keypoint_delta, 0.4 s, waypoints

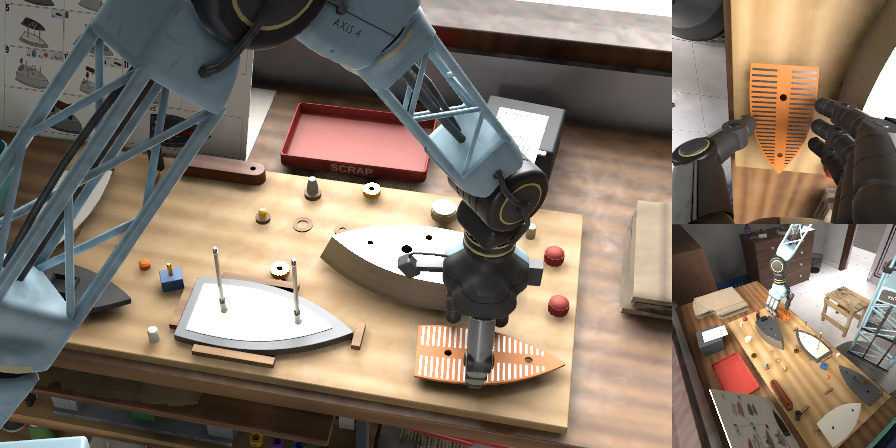R 162 1032 822, 0 100 1, 12 -1 99, 73, tips 0 -49 176, 30 47 178, 0 47 178, -30 47 178. Base. Camera 1088, -1 71 71, 100 2 0

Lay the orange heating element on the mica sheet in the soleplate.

R500505500499500496500500505t500500500i500501500r500501500 B500500500
